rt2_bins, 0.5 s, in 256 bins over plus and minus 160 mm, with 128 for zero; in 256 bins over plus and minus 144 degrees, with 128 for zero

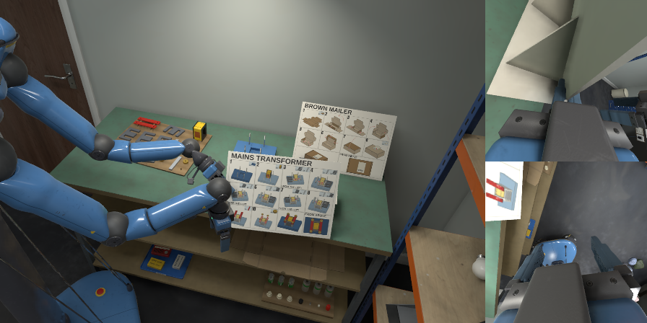R 590 -242 981, 0 0 -100, 0 -100 0, 94. L 700 -64 996, 51 -65 -56, -42 -76 50, 7. Base. Camera 357 -918 1936, 31 69 -65, 92 -38 4

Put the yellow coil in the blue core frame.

0 128 128 128 128 128 128 0 128 128 128 128 128 128 127 128 128 128
